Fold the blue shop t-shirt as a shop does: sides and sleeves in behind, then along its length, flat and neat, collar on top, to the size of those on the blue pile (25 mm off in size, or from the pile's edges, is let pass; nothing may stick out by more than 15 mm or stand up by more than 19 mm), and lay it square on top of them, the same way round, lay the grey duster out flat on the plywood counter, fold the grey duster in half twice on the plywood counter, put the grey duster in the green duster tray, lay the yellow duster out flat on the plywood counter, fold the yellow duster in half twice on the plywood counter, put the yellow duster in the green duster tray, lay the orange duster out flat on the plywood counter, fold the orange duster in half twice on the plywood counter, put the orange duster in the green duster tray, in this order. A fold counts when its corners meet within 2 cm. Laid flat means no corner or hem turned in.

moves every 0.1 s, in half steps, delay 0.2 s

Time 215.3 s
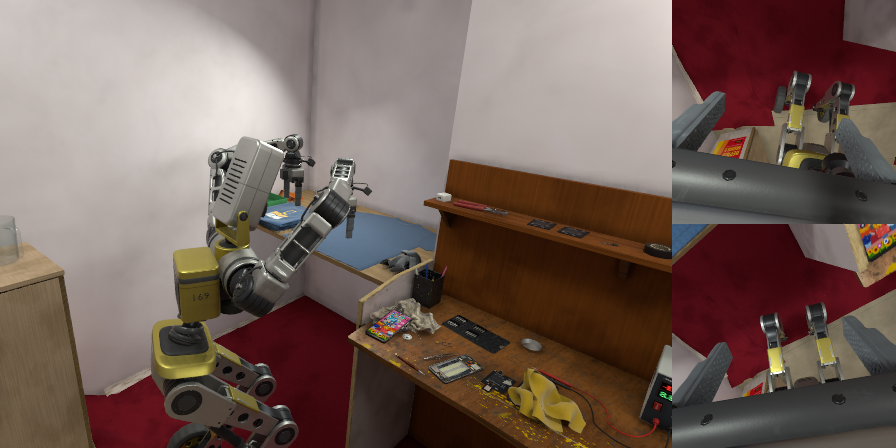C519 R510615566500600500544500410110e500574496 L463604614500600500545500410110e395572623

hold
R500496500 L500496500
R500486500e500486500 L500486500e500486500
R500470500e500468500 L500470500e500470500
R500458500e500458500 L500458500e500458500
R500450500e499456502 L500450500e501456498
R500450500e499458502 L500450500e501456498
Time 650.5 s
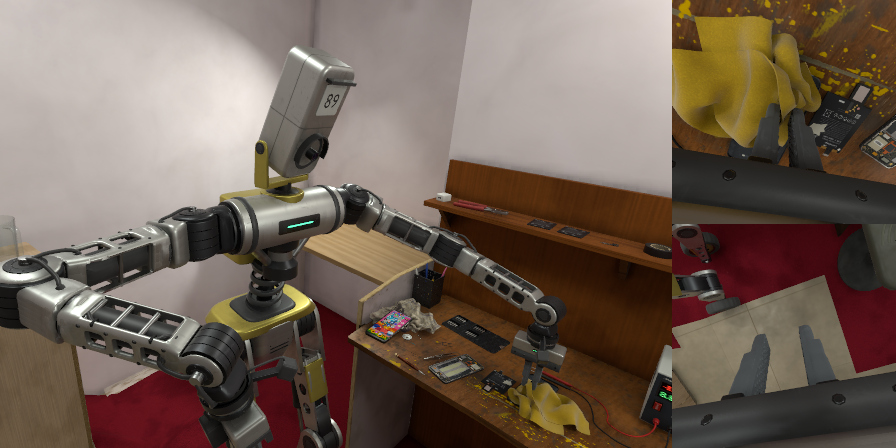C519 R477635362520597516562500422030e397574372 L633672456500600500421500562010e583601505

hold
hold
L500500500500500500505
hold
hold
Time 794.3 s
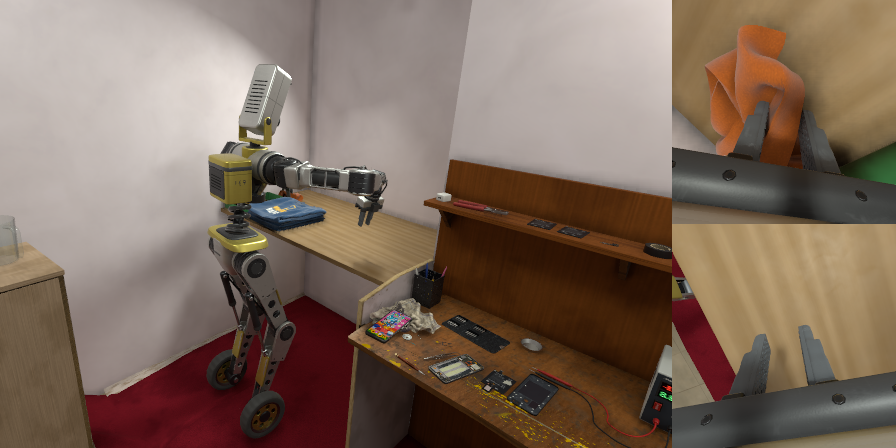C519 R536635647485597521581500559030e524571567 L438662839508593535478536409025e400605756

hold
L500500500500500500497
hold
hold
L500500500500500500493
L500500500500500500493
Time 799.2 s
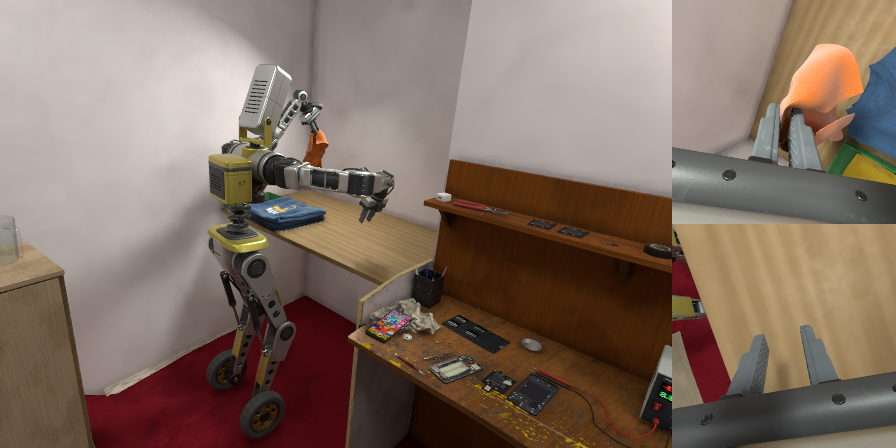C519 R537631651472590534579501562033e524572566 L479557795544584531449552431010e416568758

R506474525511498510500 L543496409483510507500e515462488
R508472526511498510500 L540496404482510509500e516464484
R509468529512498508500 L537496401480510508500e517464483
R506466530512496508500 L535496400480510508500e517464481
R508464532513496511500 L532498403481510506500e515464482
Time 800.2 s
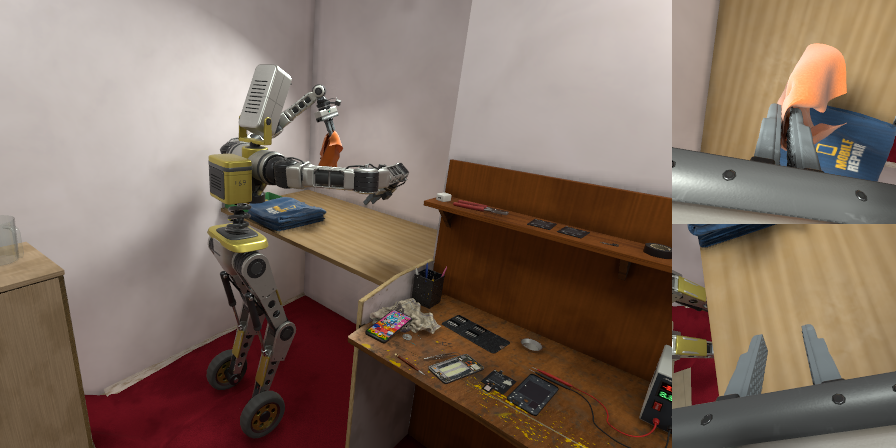C519 R541614666454573551575501566036e529571576 L499555746535594497433523430008e424549749

R510458538511496510500 L521506429486500510500e531490473
R510458538511498510500 L520506431486500510500
R510458538512498508500 L516508436487502508500
R509460535512498508500 L514508441487502508500
R505476523508498507500 L508506465492500506500
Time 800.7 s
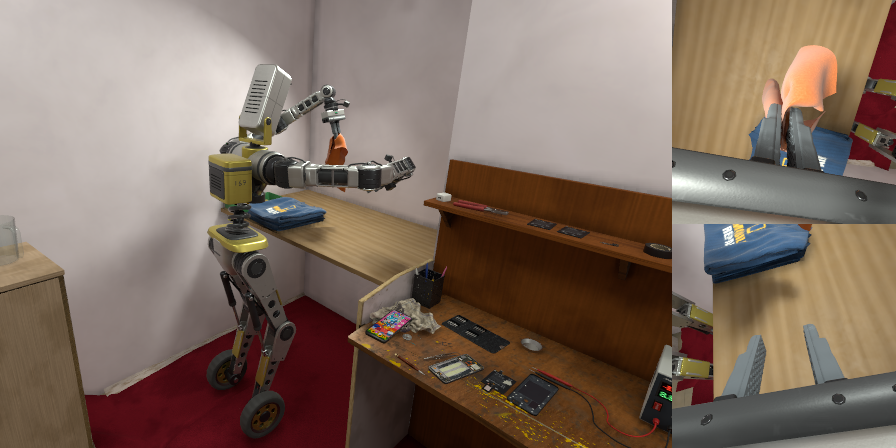C519 R544602676446562557573501569039e532570586 L505556726526595484431507428008e431544742

hold
hold
R500498500
hold
hold
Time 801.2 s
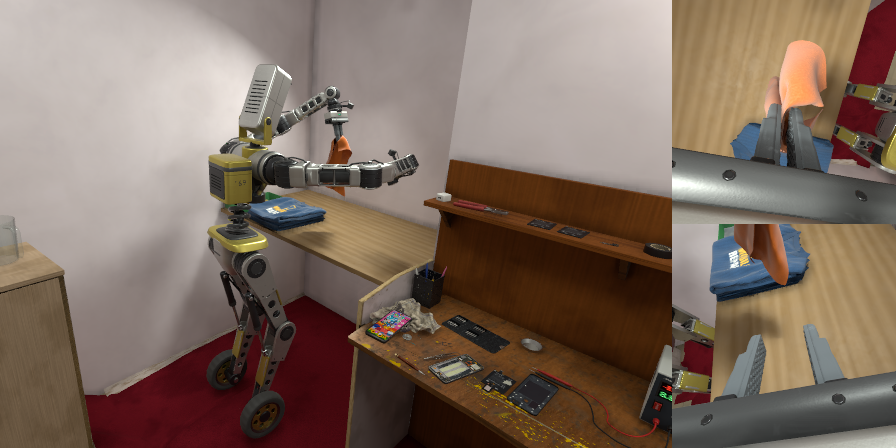C519 R545597681442556560572500570039e533570591 L507557718522595479431500428008e435545739

hold
hold
hold
hold
hold
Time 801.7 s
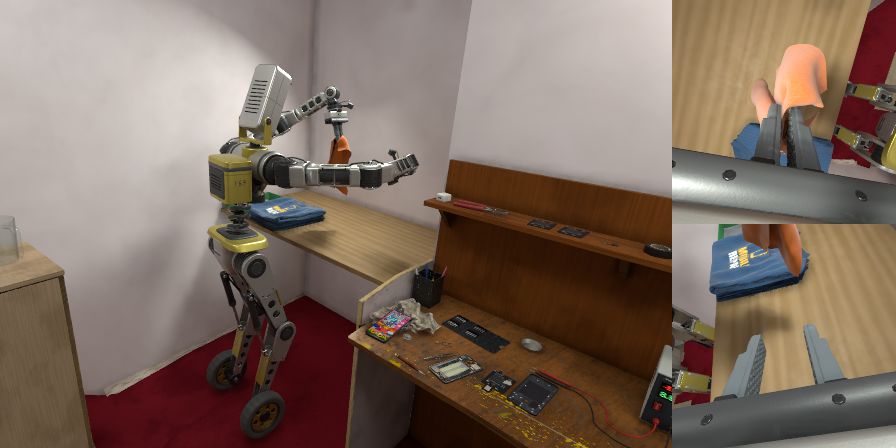C519 R545597681442556560572500570039e533570591 L507557718522595478431500428008e435545739

hold
hold
hold
hold
hold
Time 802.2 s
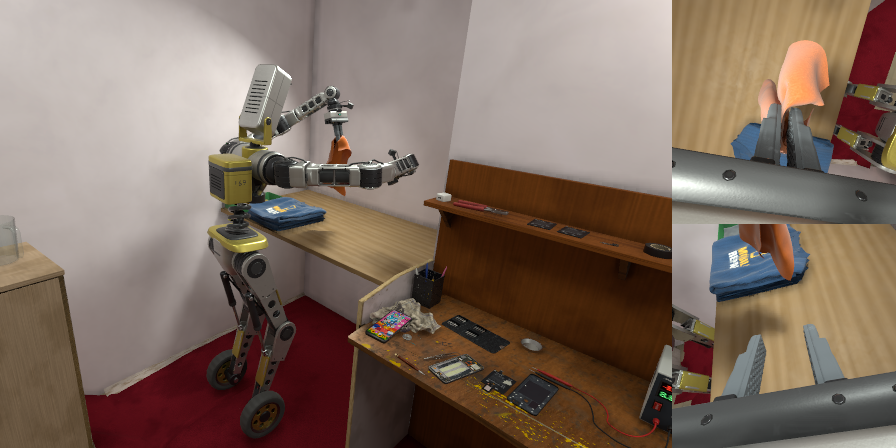C519 R545597681442556560572500570039e533570591 L507557718522595478431500428008e435545739

hold
hold
hold
hold
hold
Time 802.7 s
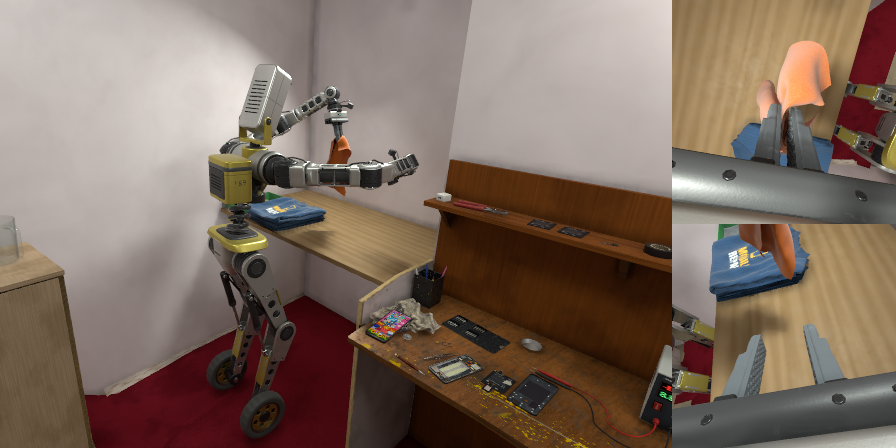C519 R545597681442556560572500570039e533570591 L507557718522595479431500428008e435545739

hold
hold
hold
hold
hold
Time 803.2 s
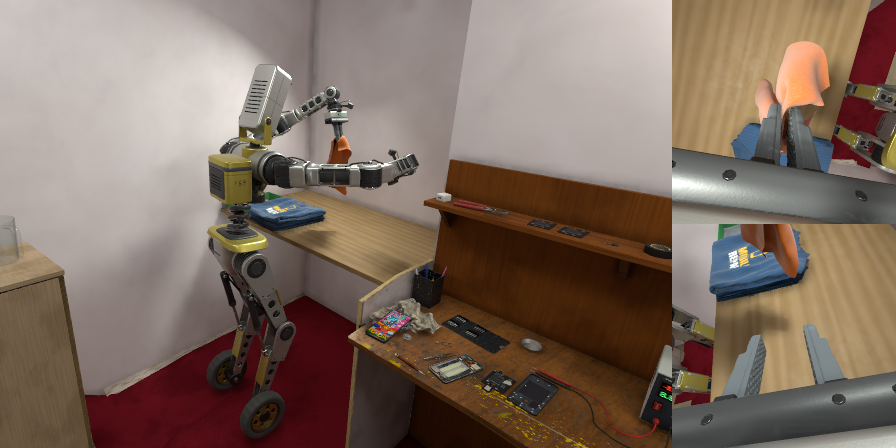C519 R545597681442556560572500570039e533570591 L507557718522595479431500428008e435545739

hold
hold
hold
hold
hold
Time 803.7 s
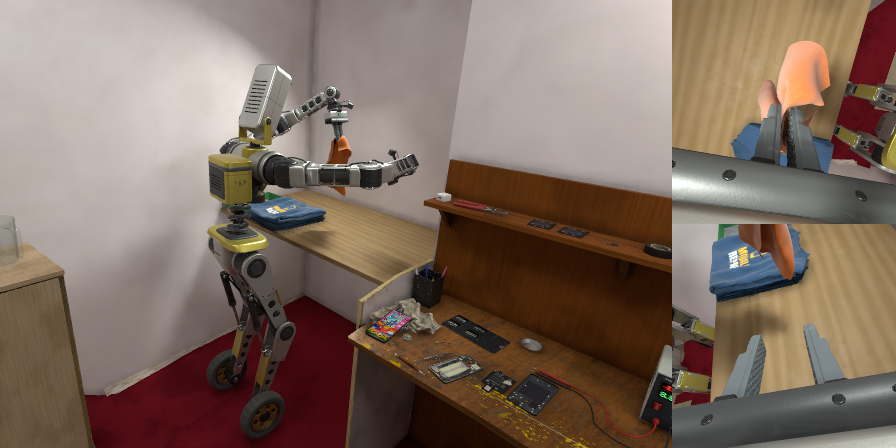C519 R545597681442556560572500570039e533570591 L507557718522595479431500428008e435545739

hold
hold
hold
hold
R483518517505498504500e502524505
R466532535511496510500e502548511 Le500498500
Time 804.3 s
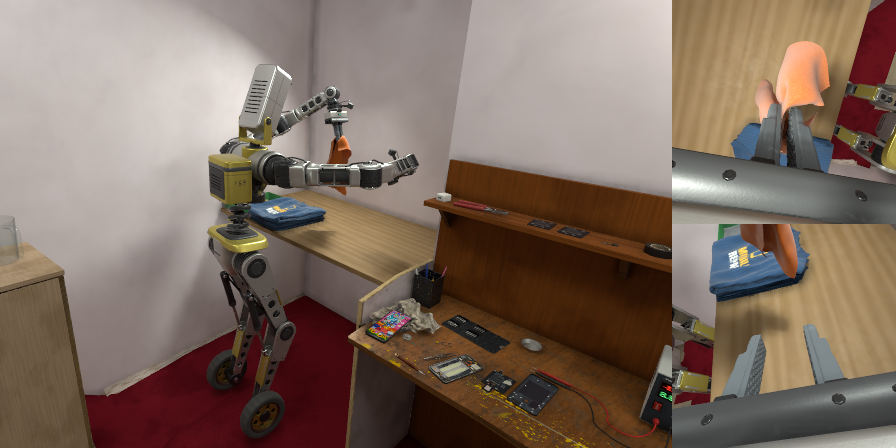C519 R545597681442556560572500570039e533570591 L507557718522595479431500428008e435545739

R459536543512496515500e501554515
R460530541512496513497e500556519 L500500500
R459522538512496513500e497556520
R459516538512496513500e495546520
R459510538512496513500e495540520
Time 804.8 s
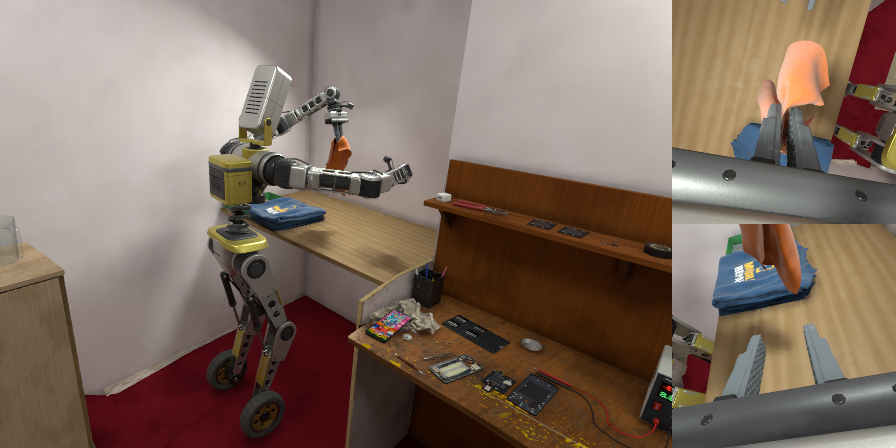C519 R538604689436545562570500572036e533581595 L507557718522595478431500428008e435545739

R458502536512496513500e495536520
R456500533511498512500e494532517
R455500531509498512496e492534516
R453500530511496512500e490540518
R456500527511498510500e488540515
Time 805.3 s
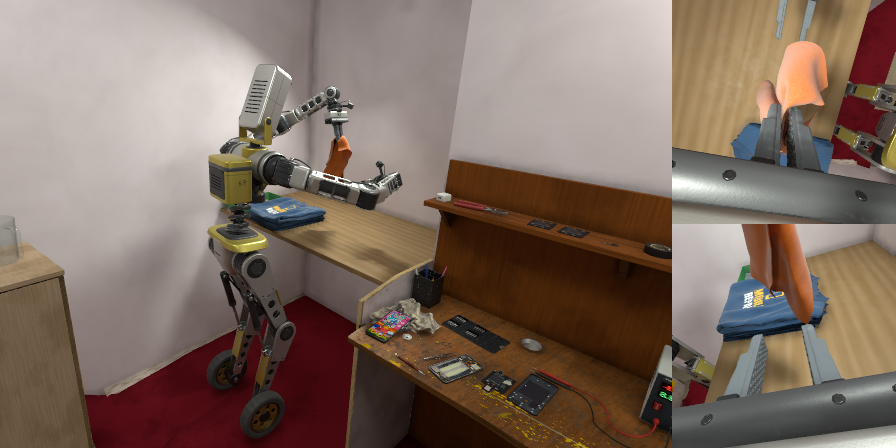C519 R526606699429530564567500574036e532592600 L507557718522595479431500428008e435545739

R473500516506498506500
R490500505
hold
hold
hold
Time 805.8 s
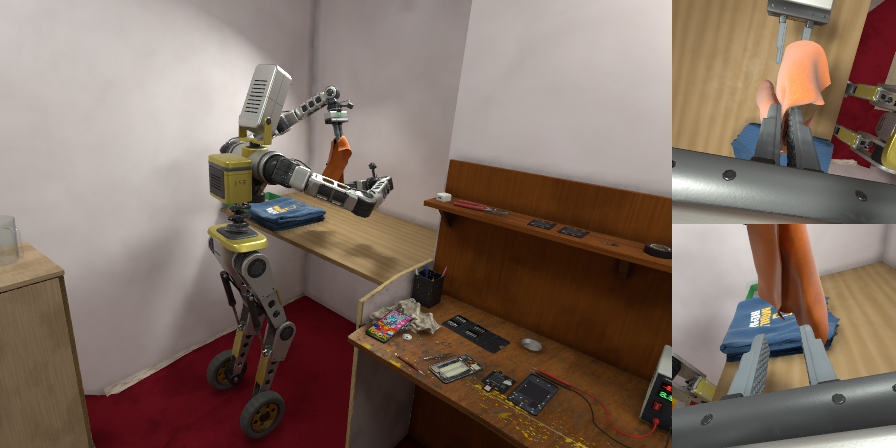C519 R518606705426521564565500576032e530599603 L507557718522595479431500428008e435545739

hold
hold
hold
R499500497
hold
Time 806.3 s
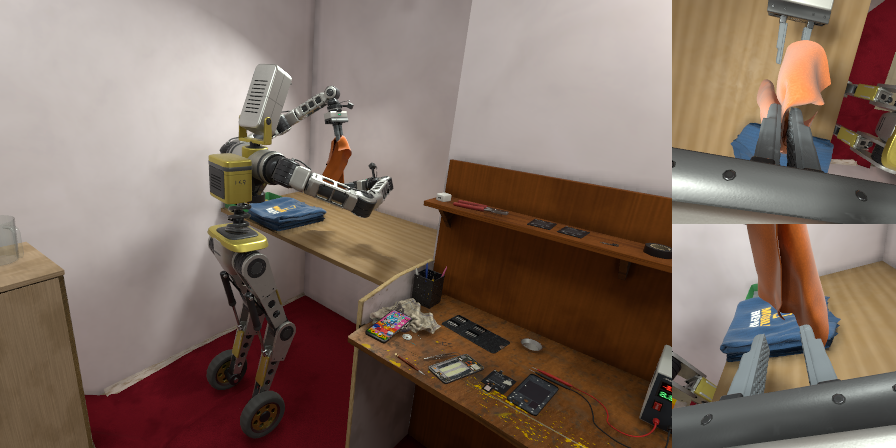C519 R517606705426521564565500576032e530599603 L507557718522595479431500428008e435545739

hold
hold
R488510509506496508500
R477520517512492515503e484542528
R471522522515492518500e476554532
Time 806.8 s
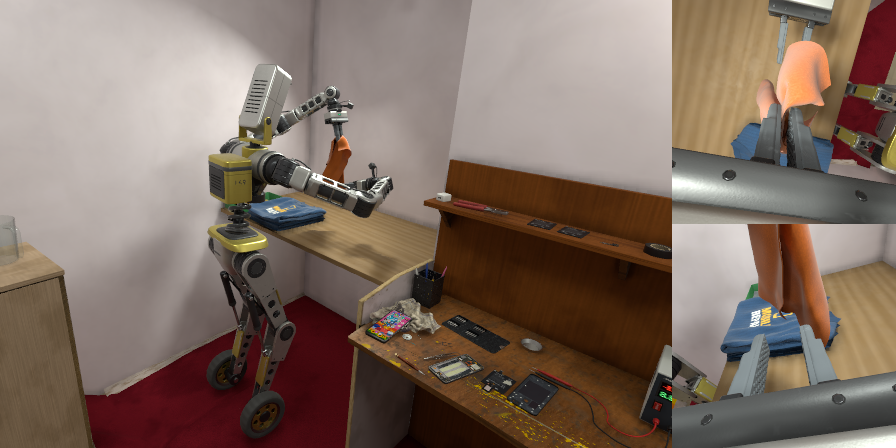C519 R517606704426521564565500576032e530599603 L507557718522595478431500428008e435545739

R471516522515492518500e473552535
R472512520514490520500e468550537
R472508520513490517500e468544537
R472504520509494512500
R472500520504496506500
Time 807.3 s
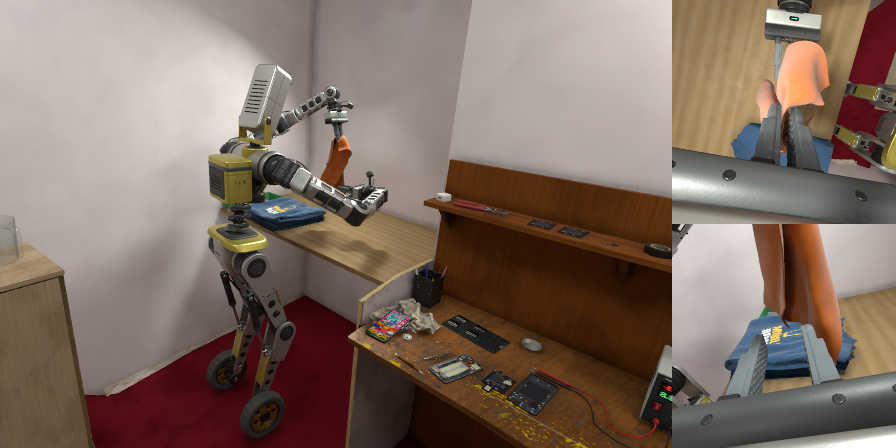C519 R510611709419501559559500581035e524612612 L507557718522595479431500428008e435545739

R472498518502498505500
R471498517502498505500
R471496517503496503500
R473494516501496503500
R483496511
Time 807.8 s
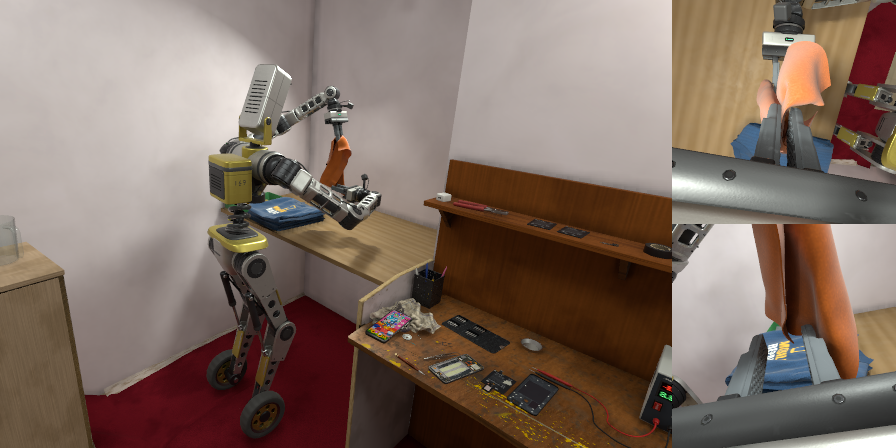C519 R503611715417491556556500583035e519617618 L507557718522595479431500428008e435545739

hold
R500500500
hold
hold
hold
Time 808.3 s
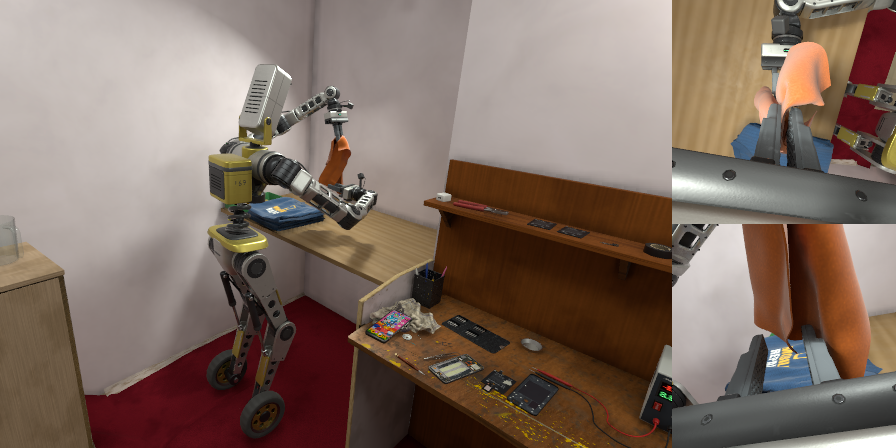C519 R499610717416490554554500584035e518618620 L507557718522595479431500428008e435545739

hold
hold
hold
hold
hold
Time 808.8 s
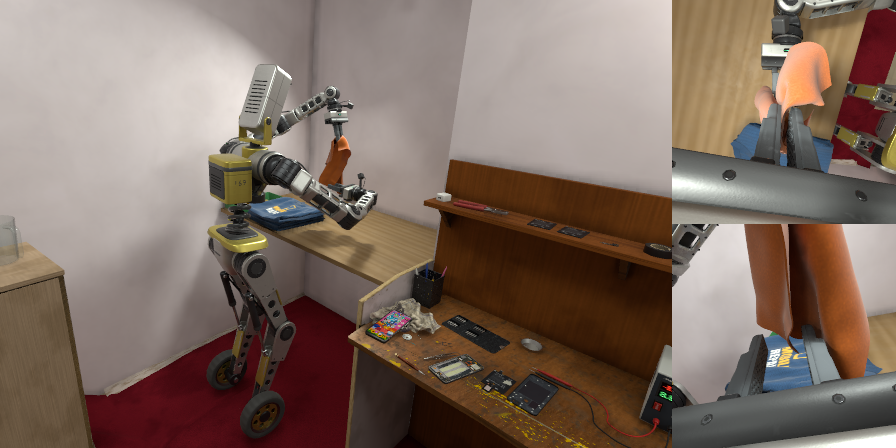C519 R499610717416490554554500584035e518618620 L507557718522595479431500428008e435545739

hold
hold
hold
hold
R499500502502500501489
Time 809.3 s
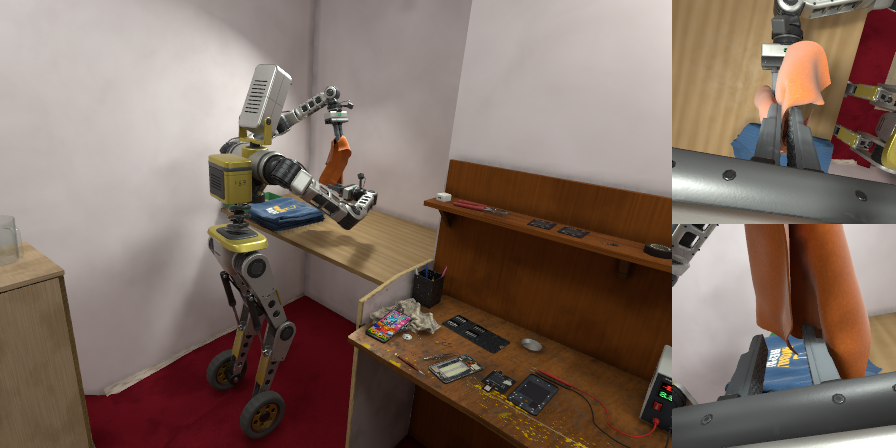C519 R499610717416490554554500584035e518618620 L507557718522595479431500428008e435545739

R501500504502500501477
R501500504500500500500
hold
hold
R500500500500500500488
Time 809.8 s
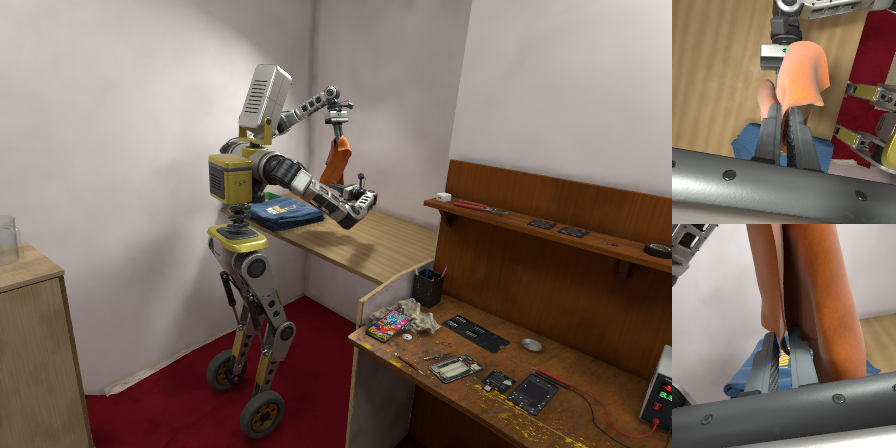C519 R499610718417490554554500584012e518618621 L507557718522595479431500428008e435545739

hold
hold
hold
hold
hold
hold
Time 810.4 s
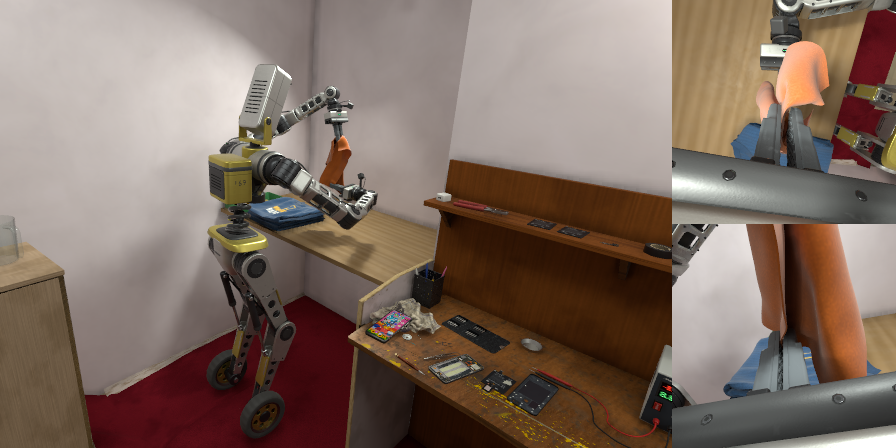C519 R499610718416490554554500584002e518618621 L507557718522595479431500428008e435545739

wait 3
R517496489494502492500 L493502508
R531490477489504483500 L485504514499500497500
R535484472486506480500 L481506517497500497500
R533484473486504480500 L481506517497500497500
R534482476486504480500 L484508516496500499500
R531482477486504480500 L484510516496500499500
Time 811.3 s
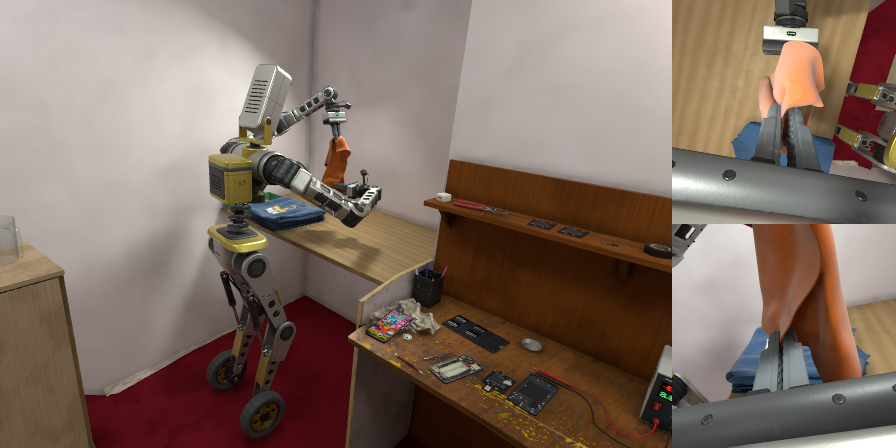C519 R504608714418502557557500582002e522614616 L504558720524595478431500428008e432547742

R529480478486504480500 L484512516497500497500
R528478480486504480500 L484510516
R525476483488504481500 L484510516499500497500
R525474483488506481500 L485512514497500497500
R522472485486506480500 L484516516
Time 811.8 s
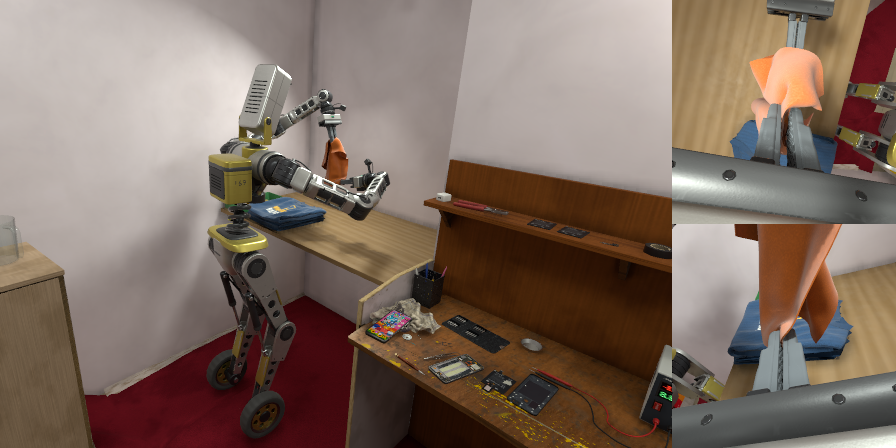C519 R512603708422524558560500580002e528603610 L500561725526593475431500428008e427551748

R522468486484504479500 L484516516497500497500
R522464486483504481500 L484518516495500496500
R521462488483504481500 L481520517495500496500
R521460488484504479500 L481522517497500497500e468516518
R519456490484504479500 L484522516497500497500
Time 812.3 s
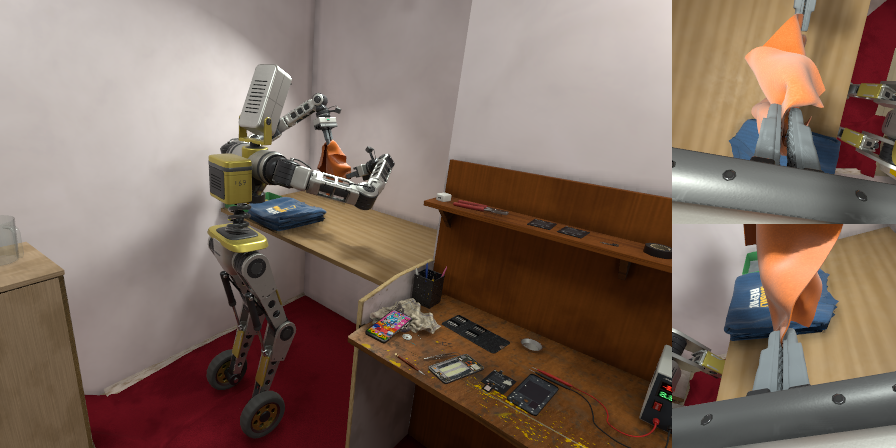C519 R519594703431546556563500577002e532592609 L495565729529592472431500428008e421556753

R516456491482504479500e505438515 L485524512495500496500
R513458494481504481500 L488526511495500496500
R510460495483504481500 L490526509497500497500
R508464496484502479500 L496528505497500497500
R504466499486502480500 L499530502494500494500
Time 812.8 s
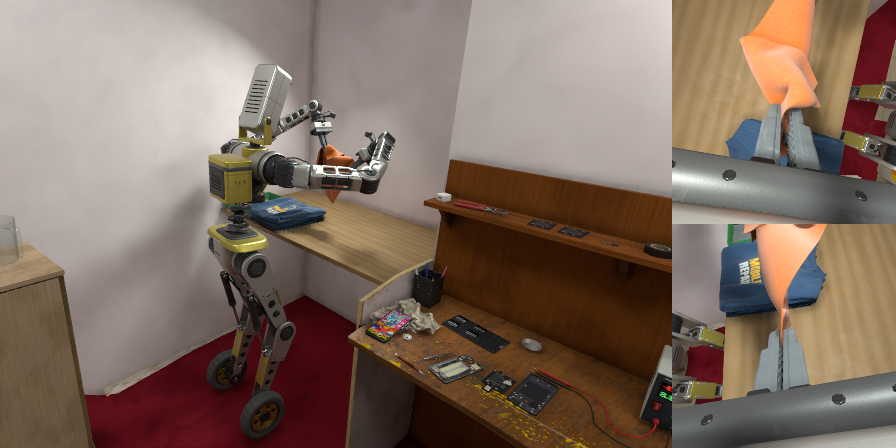C519 R523583701444566549566500575002e533577612 L491571733532589469431500428008e413561758

R500468500485502482500 L500532500492500493500
R497472501484502484500 L503534497492500493500
R497472501484502484500 L506536494493498491500
R499472502484504484500 L510538491493498491500
R499474502484504484500 L510538491492498493500
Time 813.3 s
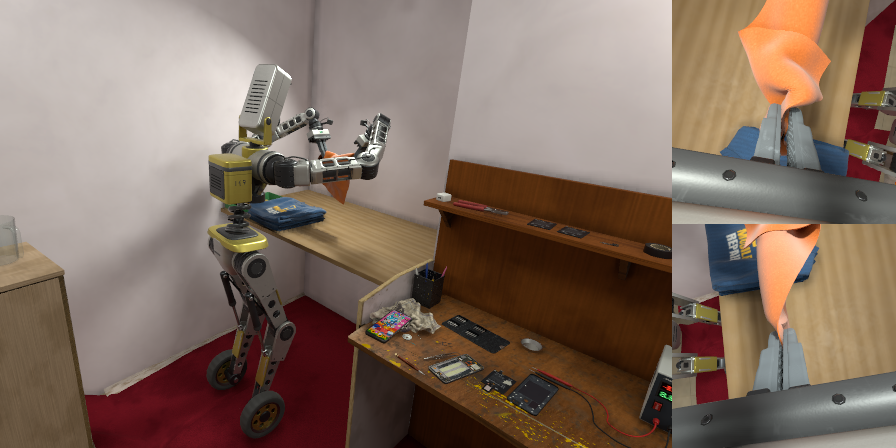C519 R524574700457581539567500574002e532565619 L491580733537586464431500428008e408569761

R497476501486502485500 L510536491492500493500
R497478501486502485500 L510536491494500492500
R497478503484502484500e478454520 L510532491494498492500
R497480503484502484500e475448517 L510528491493498491517
R497484503490500486500e479460512 L510522489492500493500
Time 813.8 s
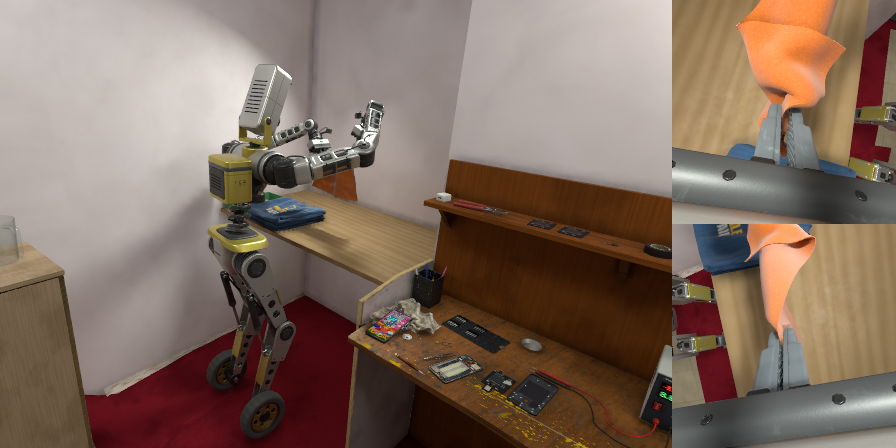C519 R524567701471592528569500572002e528555626 L494590730544580459431500427008e405577762

R497486503493500491500e483472511 L513520488494500494529
R497488503494500494500e485476512 L513516488494500494500
R497490503496500494500e488480511 L507518492494500494497
R497494503497500497500e491490507 L501520498494500492500
Re495494502 L496522505493500491497
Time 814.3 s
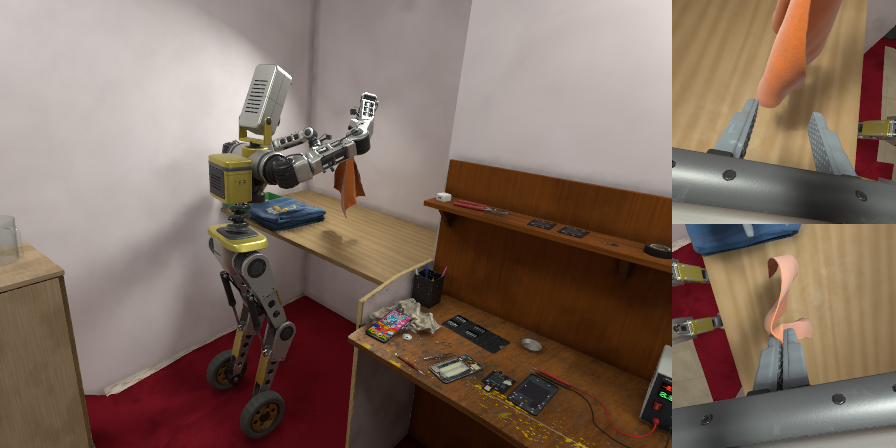C519 R523563702481596518569500572002e522545630 L497596727549574454432500427050e403583762

L490526511492498493500
L484528516492498493497
L478528520493500491500
L472532526493500491500e449516499
L465534532493500491500
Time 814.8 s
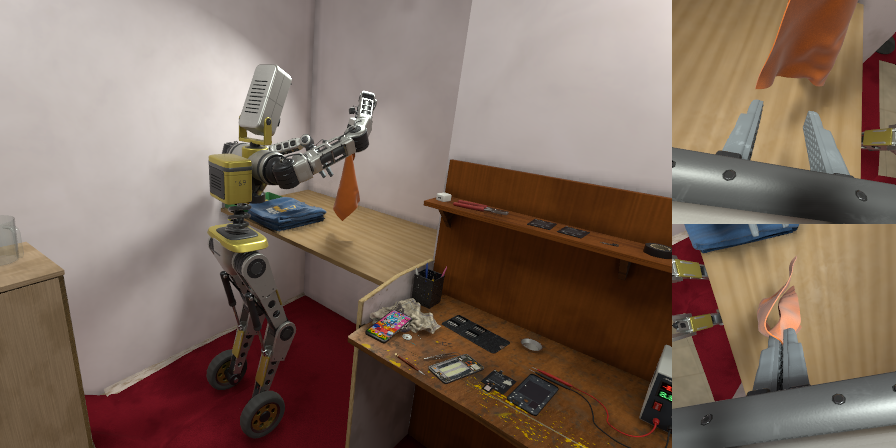C519 R523562702483597517569500572002e521543631 L495602729555567450433500426041e396589762

L459536537493498491495
L455538543492498493500
L452536545494500494500
L471522528
L490508509499500497500
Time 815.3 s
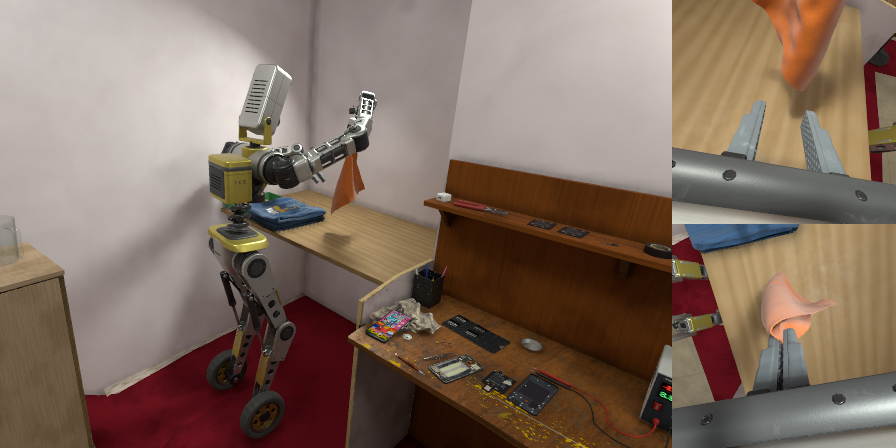C519 R523562702482597517569500572002e521543630 L485612738561558446433500426036e381594761

hold
hold
hold
hold
hold
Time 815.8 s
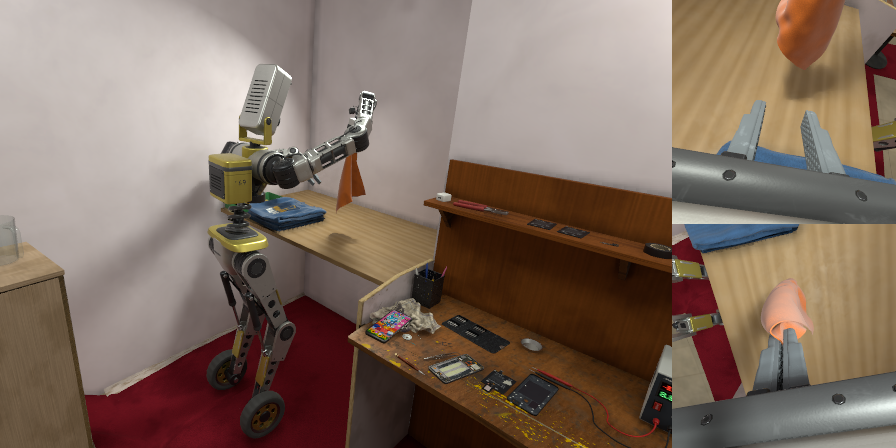C519 R523562702482597517569500572002e521543630 L481615742562556445433500426036e377595760

L501498498
hold
hold
hold
hold
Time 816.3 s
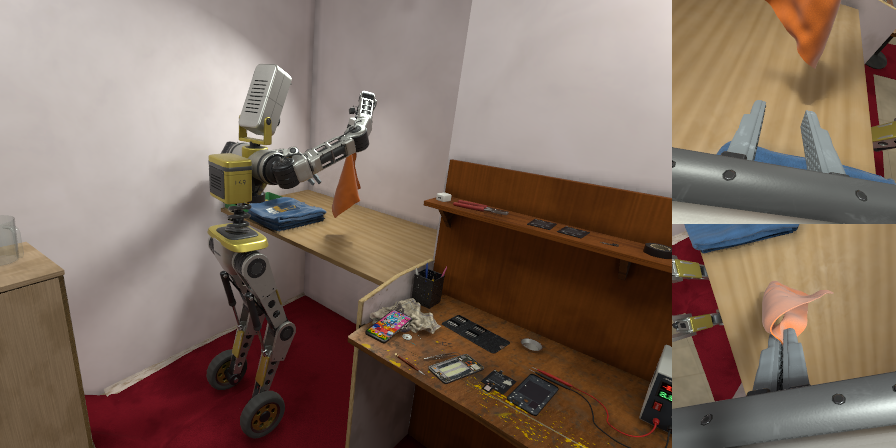C519 R523562702482597517569500572002e521543630 L482615742562556445433500426036e377595760

hold
hold
hold
hold
hold
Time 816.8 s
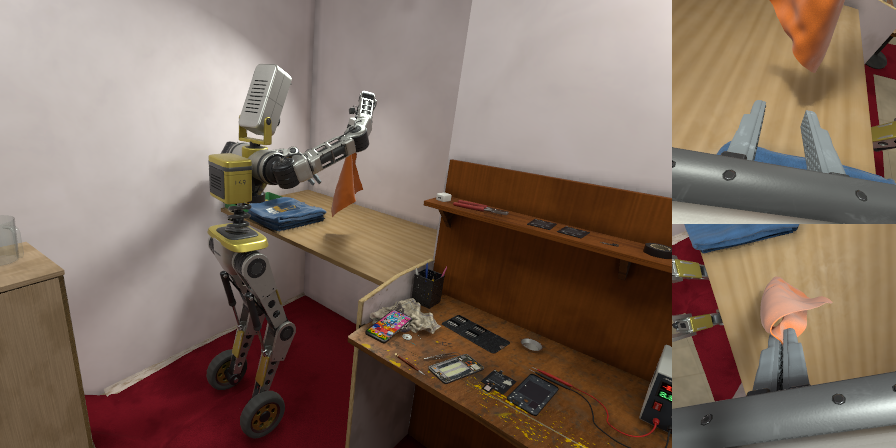C519 R523562702482597517569500572002e521543630 L482615742562556445433500426036e377595760

hold
hold
hold
hold
hold
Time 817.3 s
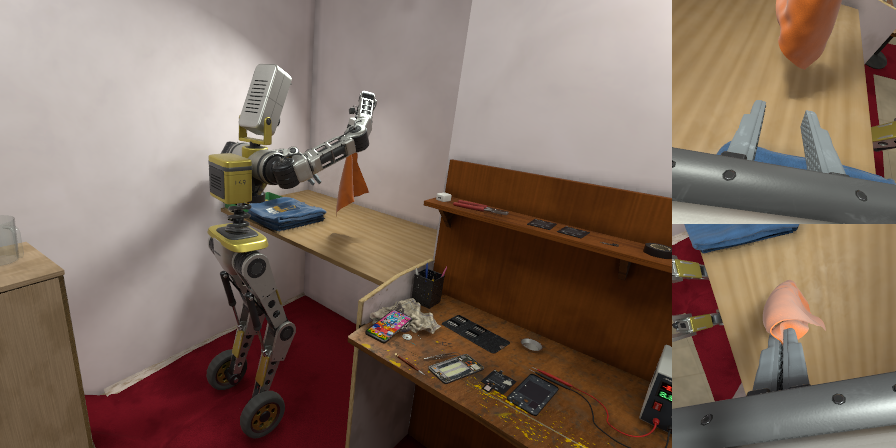C519 R523562702482597517569500572002e521543630 L482615742562556445433500426036e377595760

hold
hold
hold
hold
hold
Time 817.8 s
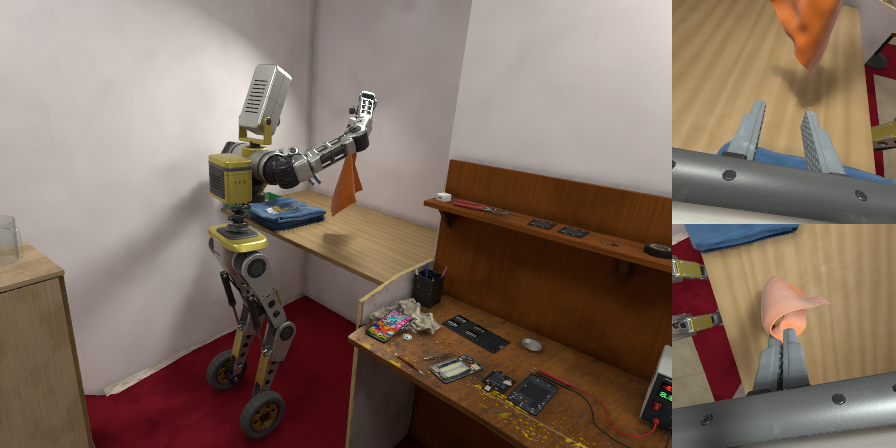C519 R523562702482597517569500572002e521543630 L482615742562556445433500426036e377595760

hold
hold
hold
hold
hold
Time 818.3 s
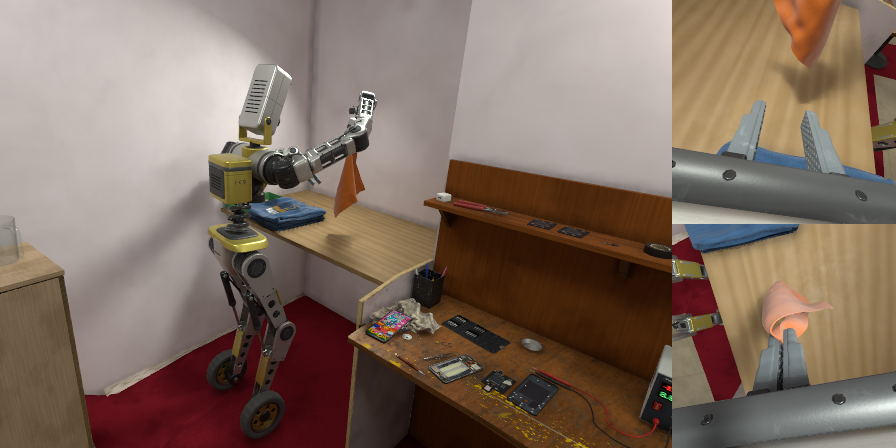C519 R523562702482597517569500572002e521543630 L482615742562556445433500426036e377595760

hold
hold
hold
hold
hold
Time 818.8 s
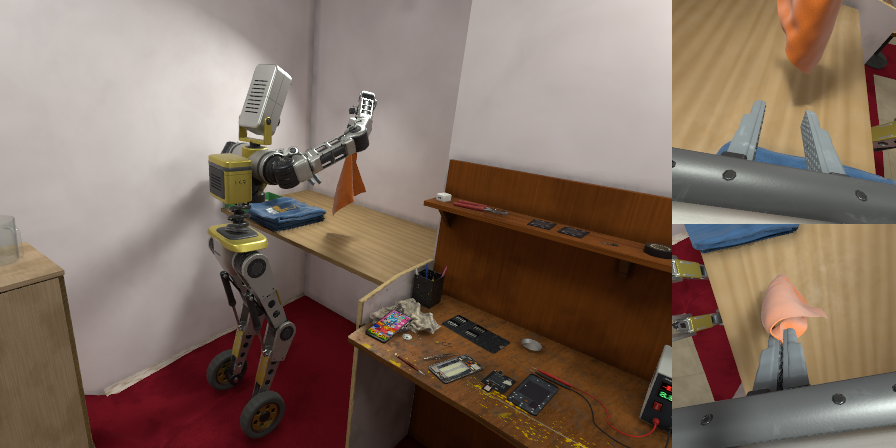C519 R523562702482597517569500572002e521543630 L482615742562556445433500426036e377595760

hold
hold
hold
hold
hold
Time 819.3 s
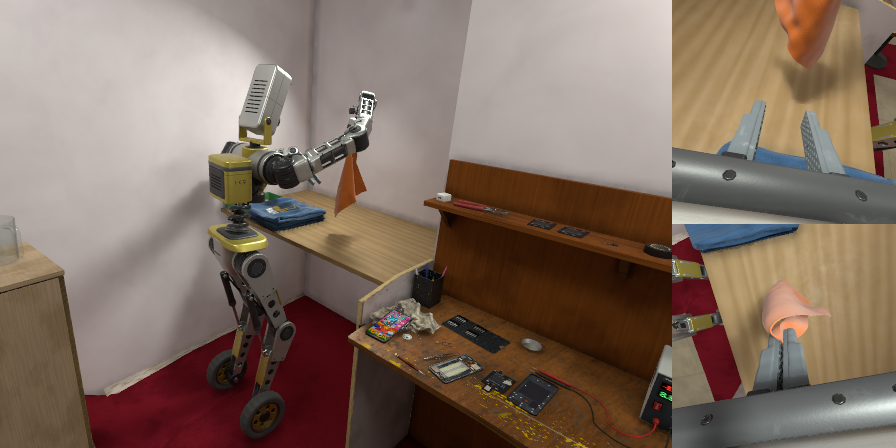C519 R523562702482597517569500572002e521543630 L482615742562556445433500426036e377595760

hold
hold
hold
hold
hold
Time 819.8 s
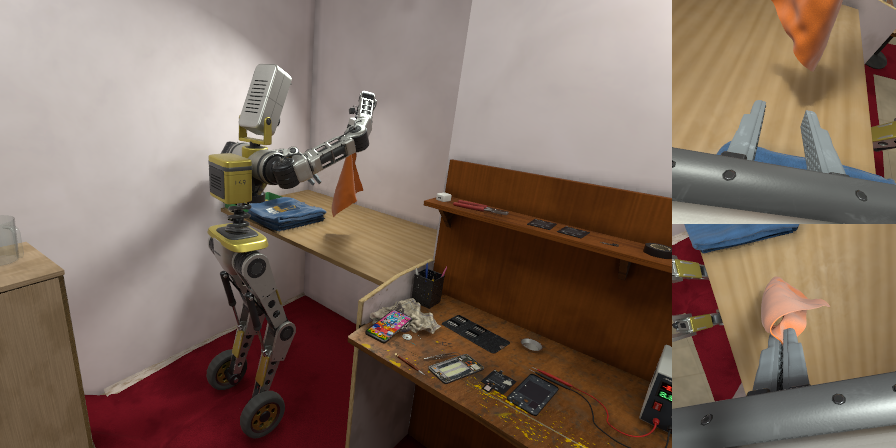C519 R523562702482597517569500572002e521543630 L482615742562556445433500426036e377595760

hold
hold
hold
hold
hold
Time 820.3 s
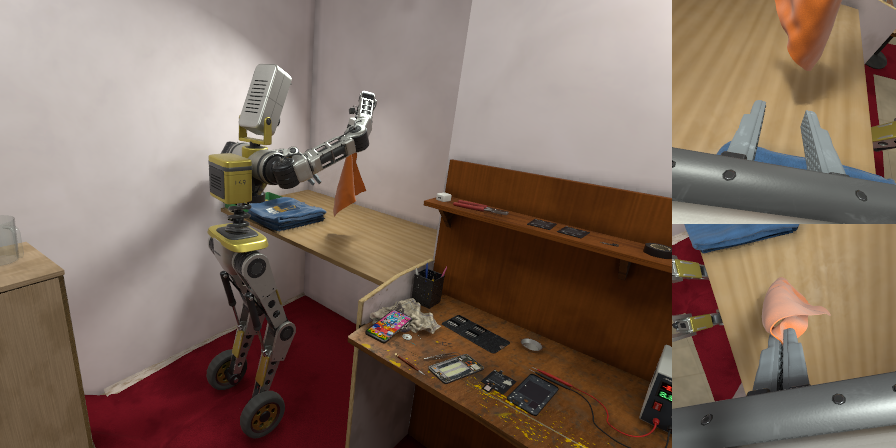C519 R523562702482597517569500572002e521543630 L482615742562556445433500426036e377595760

hold
hold
hold
hold
hold
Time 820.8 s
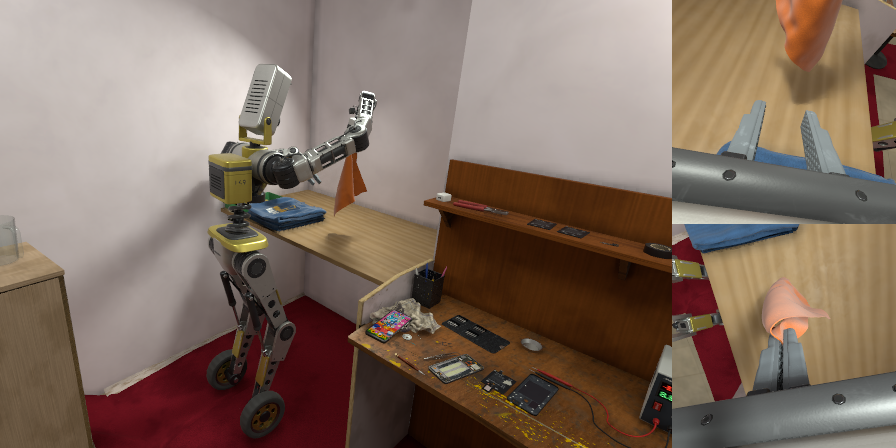C519 R523562702482597517569500572002e521543630 L482615742562556445433500426036e377595760

hold
hold
hold
hold
hold
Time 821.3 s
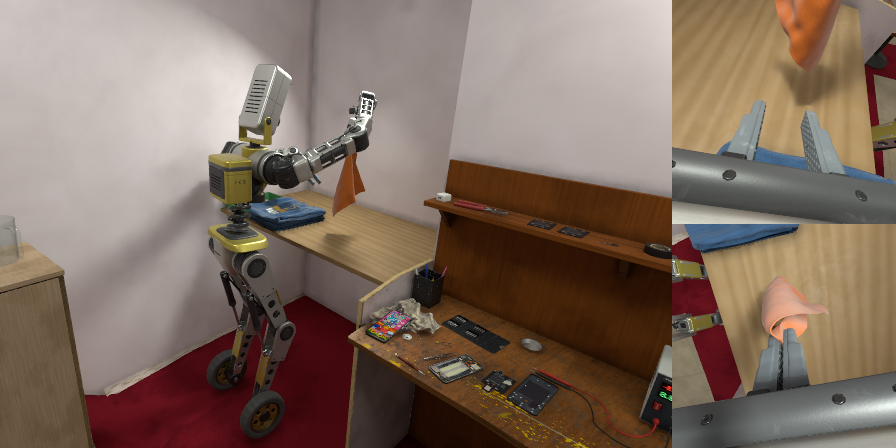C519 R523562702482597517569500572002e521543630 L482615742562556445433500426036e377595760

hold
hold
hold
hold
hold
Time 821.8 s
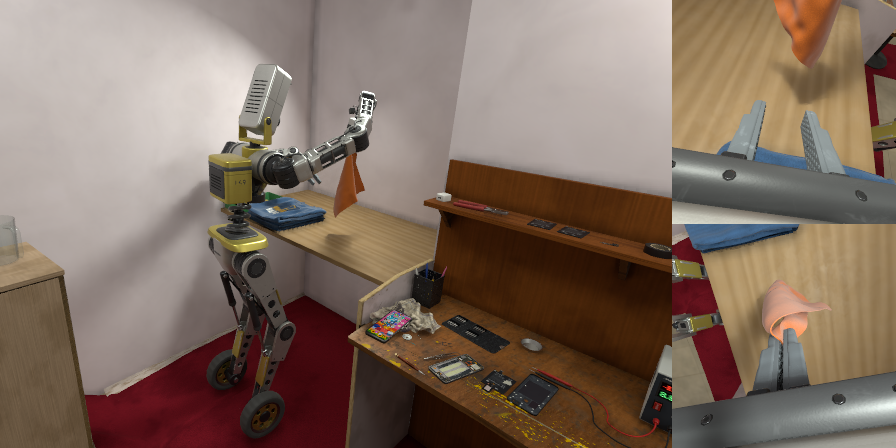C519 R523562702482597517569500572002e521543630 L482615742562556445433500426036e377595760

hold
hold
hold
hold
hold
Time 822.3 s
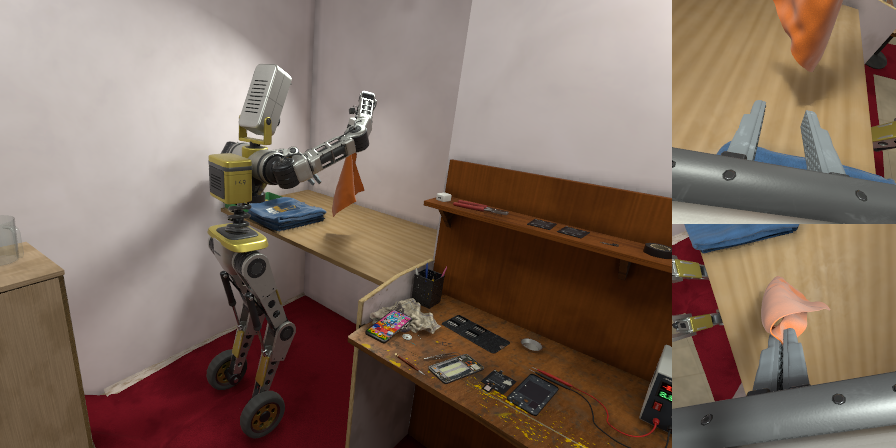C519 R523562702482597517569500572002e521543630 L482615742562556445433500426036e377595760

hold
hold
hold
hold
hold
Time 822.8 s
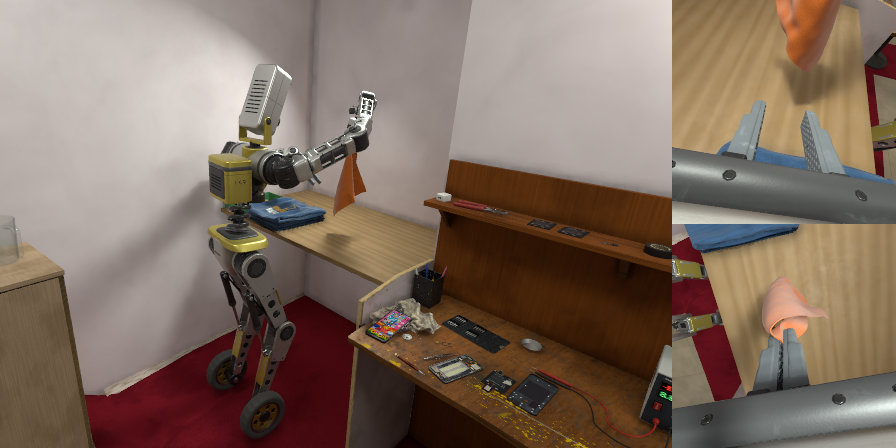C519 R523562702482597517569500572002e521543630 L482615742562556445433500426036e377595760

hold
hold
hold
hold
hold
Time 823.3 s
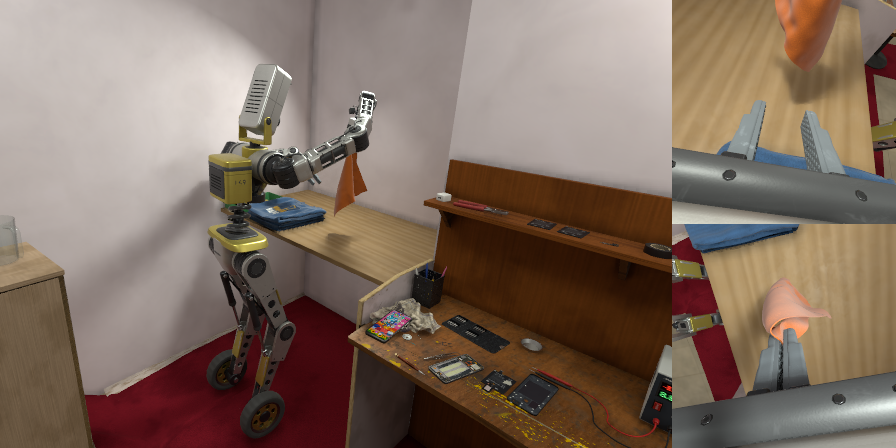C519 R523562702482597517569500572002e521543630 L482615742562556445433500426036e377595760

hold
hold
hold
hold
hold
